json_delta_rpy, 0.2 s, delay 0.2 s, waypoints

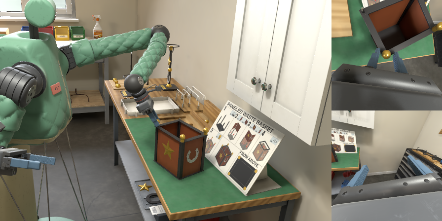R 346 -629 340, 100 3 -7, 6 -91 42, 110. L 600 6 211, 53 1 -85, 5 -100 2, 37. Camera 726 -1422 846, -6 93 -37, 100 8 5

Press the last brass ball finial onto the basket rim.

{"right": {"position": {"x": 0.0, "y": 0.3, "z": 0.1}, "rotation": {"roll": -0.1, "pitch": 0.0, "yaw": -0.2}}, "left": {"position": {"x": 4.9, "y": 7.7, "z": 48.5}, "rotation": {"roll": -0.1, "pitch": 0.4, "yaw": 0.7}}}
